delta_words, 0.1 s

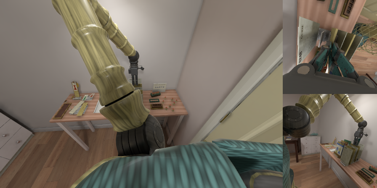R -57 483 704, 1 98 -18, 6 -18 -98, 5. Head -85 41. Camera 714, 0 66 75, 100 0 0

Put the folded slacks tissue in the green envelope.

R up 1 tipaway 0 close 5 E501500
